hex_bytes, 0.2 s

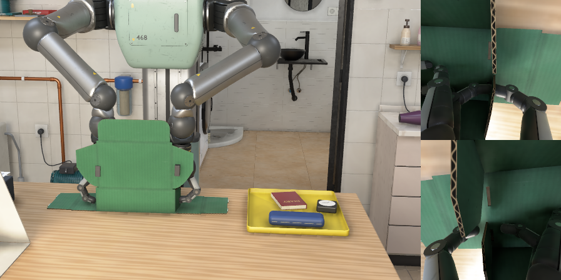R -307 592 1537, -5 100 0, 100 5 -6, 34, tips 0 -28 129, 23 105 127, 0 23 129, -23 105 127. L -87 580 1518, -5 100 5, 100 6 -8, 0, tips 0 11 128, 23 -84 143, 0 -5 129, -23 -78 145. Base. Camera 595, 0 25 97, 100 -1 0

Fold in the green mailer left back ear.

7FD7E56A88008008008FB8008008008007F080980081A80B8008078007F48158286987A67EDFFF8007E07E080080080080082D7C68008008007FF802803
